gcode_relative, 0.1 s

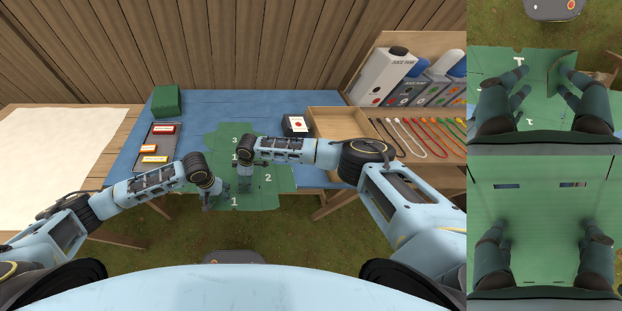R 457 -47 815, 0 0 -100, -100 2 0, 112, tips 18 -66 131, 19 67 131, -19 67 130, -19 -66 132. L 351 62 856, 0 -20 -98, 2 98 -20, 44, tips 19 30 131, 19 -30 131, -19 -30 131, -19 30 131. Base. Head 0 54. Camera 125 1 1445, 58 0 -81, 0 -100 0

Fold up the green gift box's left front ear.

T1 M100 (middle) 0.0 -1.2 0.2
T2 G91 G1 X0.0 Y-5.4 Z-6.3 A0.0 B0.0 C0.0 S43.4
